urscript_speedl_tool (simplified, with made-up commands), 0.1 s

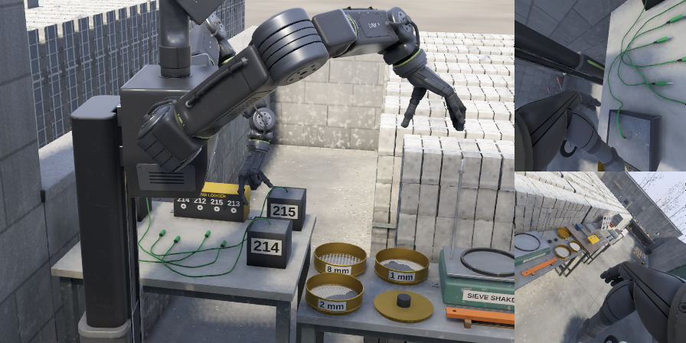R 340 330 1267, 0 100 0, 100 0 -3, 81, tips 13 -10 103, 18 89 104, 3 90 105, -11 90 102, -24 88 86. L 8 668 1772, 37 93 -4, 71 -26 65, 81, tips 13 11 103, 20 -89 104, 5 -90 105, -8 -34 56, -18 -33 50. Base. Camera 867, 0 32 95, 100 -1 0

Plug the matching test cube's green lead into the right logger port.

right: speedl(in_tool([0.000, 0.000, 0.000, 0.00, 0.00, 0.00]), a=5)
right: rq_move(0)
right: set_thumb([0.000, 0.000, 0.000])
right: set_index([0.000, 0.000, 0.000])
right: set_middle([0.000, 0.000, 0.000])
right: set_ring([0.000, 0.000, 0.000])
right: set_little([0.000, 0.000, 0.000])
left: speedl(in_tool([0.174, -0.124, -0.100, 0.61, 0.19, 1.42]), a=5)
left: rq_move(0)
left: set_thumb([0.000, 0.000, 0.000])
left: set_index([0.000, 0.000, 0.000])
left: set_middle([0.000, 0.000, 0.000])
left: set_ring([0.000, 0.000, 0.000])
left: set_little([0.000, 0.000, 0.000])
set_base([0.000, 0.000, 0.00])
